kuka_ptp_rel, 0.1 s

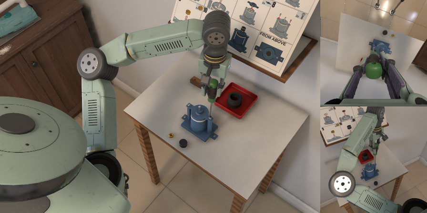R joints -50 119 67 95 58 108 106, 662 -50 279, 0 1 -100, -30 95 1, 31. Torso joints 596. Base. Camera 140 -396 1064, 38 45 -81, 66 -74 -10

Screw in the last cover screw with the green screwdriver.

PTP_REL {A1 0.30, A2 -0.37, A3 -0.29, A4 -0.24, A5 0.10, A6 0.33, A7 -12.54}
GRIP(0.0)
